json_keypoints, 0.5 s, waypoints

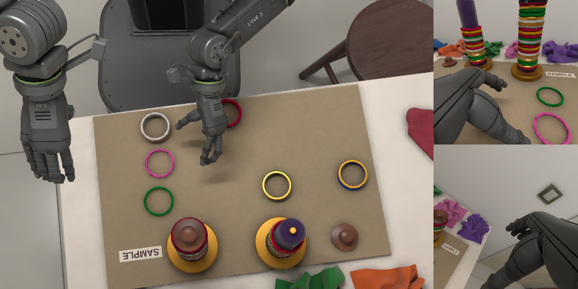R 563 -81 468, 0 0 -100, 100 0 0, 81, tips 13 -10 103, 18 89 104, 3 90 105, -11 90 102, -24 88 86. L 465 87 80, 41 -48 -78, -81 -59 -6, 81, tips 13 8 104, 20 -86 105, 6 -88 105, -9 -33 55, -19 -34 48. Camera 802 122 1370, -25 1 -97, 2 100 1
{"right": {"points": [563.0, -80.6, 588.4, 512.4, -80.8, 468.5, 613.0, -80.8, 468.3], "thumb": [12.5, -10.3, 103.3], "index": [17.8, 89.0, 104.3], "middle": [3.3, 89.6, 105.3], "ring": [-10.6, 89.9, 102.2], "little": [-23.7, 87.8, 85.8]}, "left": {"points": [415.7, 144.6, 173.1, 424.1, 57.9, 76.5, 505.3, 117.0, 82.9], "thumb": [12.9, 8.3, 103.7], "index": [19.8, -85.8, 105.4], "middle": [5.8, -87.5, 105.4], "ring": [-8.6, -33.3, 55.3], "little": [-18.6, -34.1, 48.5]}}

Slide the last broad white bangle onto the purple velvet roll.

{"right": {"points": [562.5, -81.3, 588.5, 512.2, -81.4, 468.5, 612.8, -81.5, 468.5]}, "left": {"points": [370.5, 63.9, 136.3, 378.7, -23.0, 39.9, 460.0, 36.0, 46.1], "thumb": [12.8, 8.6, 104.5], "index": [19.9, -87.4, 104.8], "middle": [5.8, -87.8, 105.4], "ring": [-8.6, -33.4, 54.8], "little": [-18.5, -34.1, 48.4]}}
